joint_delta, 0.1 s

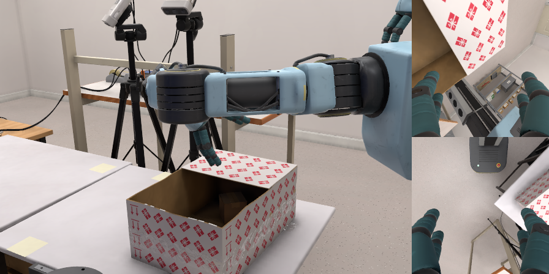R joints 143 36 -99 109 137 -98 -17, 328 -96 491, 0 0 -100, 0 100 0, 112, tips 19 -66 131, 19 66 131, -19 66 131, -19 -66 131. L joints 73 96 -79 100 -44 87 -68, 360 364 280, -7 -71 -70, 40 -66 63, 112, tips 19 66 131, 19 -66 131, -19 -66 131, -19 66 131. Torso joints 725. Camera -679 619 640, 93 -18 -31, -20 -98 -3

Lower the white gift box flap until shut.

done
